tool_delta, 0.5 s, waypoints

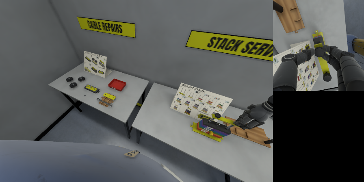R 690 599 249, -1 100 0, -71 -1 -70, 22, tips 0 -22 176, 15 22 178, -15 22 178. Base. Camera 887, -1 75 66, 100 1 0

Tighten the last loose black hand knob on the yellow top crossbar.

R500502500500500610485t500519493i500485495m500485495 B500501500
